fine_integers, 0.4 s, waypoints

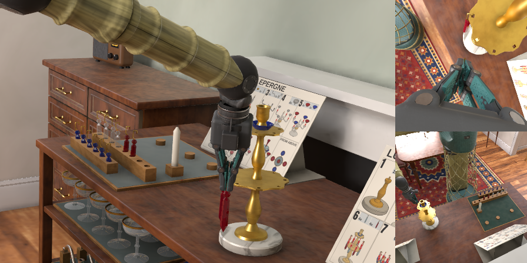R 617 -627 200, 12 17 -98, 80 -60 -1, 2. Base. Camera -112 -1728 657, 49 83 -26, 87 -49 7
61741,-62745,20049,-27101,-13539,-2729,161,0,0,0

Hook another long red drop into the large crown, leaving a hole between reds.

67025,-67101,18807,-25231,-14415,-4858,1,-8,1,-1
